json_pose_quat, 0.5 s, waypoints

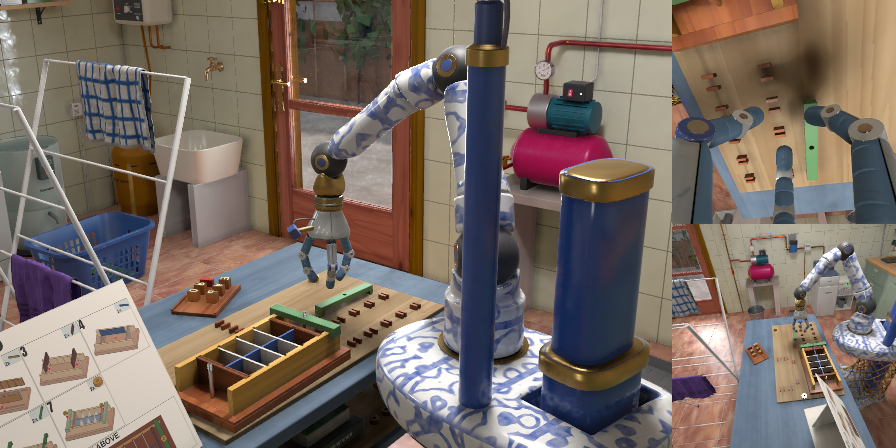R 450 47 115, -2 7 -100, 88 -48 -5, 45, tips 0 -31 146, 26 16 147, -26 15 146. Base. Camera -812 1000 785, 75 -58 -33, -62 -78 -2
{"arm": {"position": [0.450, 0.047, 0.115], "rotation": [0.035, -0.860, -0.508, -0.006], "gripper": 0.045, "thumb": [0.000, -0.031, 0.146], "index": [0.026, 0.016, 0.147], "middle": [-0.026, 0.015, 0.146]}, "base": [0.000, 0.000, 0.000]}

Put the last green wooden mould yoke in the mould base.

{"arm": {"position": [0.506, -0.033, 0.069], "rotation": [-0.003, -0.666, -0.746, 0.006], "index": [0.026, 0.015, 0.147]}}
